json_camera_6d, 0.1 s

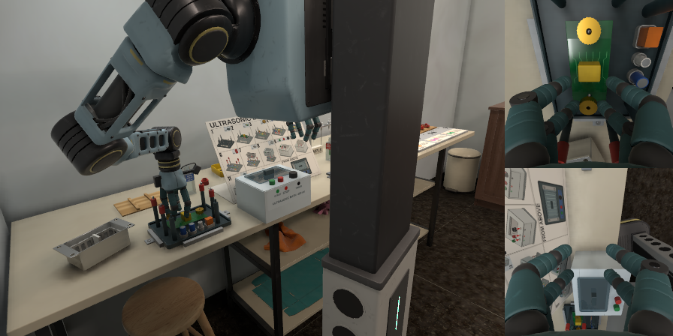R 177 -113 1070, 7 94 33, 59 23 -77, 40, tips 18 -28 131, 19 29 131, -19 28 131, -19 -28 131. L -222 129 906, 6 94 32, 58 23 -78, 40, tips 18 28 131, 19 -28 131, -19 -19 134, -19 18 133. Base. Camera 453, -7 -94 -32
{"right": {"position": [0.177, -0.113, 1.070], "rotation": [0.803, -0.245, 0.543, 0.592, 0.225, -0.774], "gripper": 0.040, "thumb": [0.018, -0.028, 0.131], "index": [0.019, 0.029, 0.131], "middle": [-0.019, 0.028, 0.131], "ring": [-0.019, -0.028, 0.131]}, "left": {"position": [-0.222, 0.129, 0.906], "rotation": [0.813, -0.232, 0.534, 0.579, 0.231, -0.782], "gripper": 0.040, "thumb": [0.018, 0.028, 0.131], "index": [0.019, -0.028, 0.131], "middle": [-0.019, -0.019, 0.134], "ring": [-0.019, 0.018, 0.133]}, "base": [0.000, 0.000, 0.000]}

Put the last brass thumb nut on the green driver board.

{"right": {"position": [0.177, -0.113, 1.070], "rotation": [0.803, -0.245, 0.543, 0.592, 0.226, -0.774], "gripper": 0.040, "thumb": [0.018, -0.028, 0.131], "index": [0.019, 0.028, 0.131], "middle": [-0.019, 0.028, 0.132], "ring": [-0.019, -0.028, 0.131]}, "left": {"position": [-0.223, 0.131, 0.904], "rotation": [0.813, -0.231, 0.534, 0.579, 0.232, -0.782], "gripper": 0.040, "thumb": [0.018, 0.028, 0.131], "index": [0.019, -0.028, 0.131], "middle": [-0.019, -0.014, 0.132], "ring": [-0.019, 0.013, 0.132]}, "base": [0.000, 0.000, 0.000]}
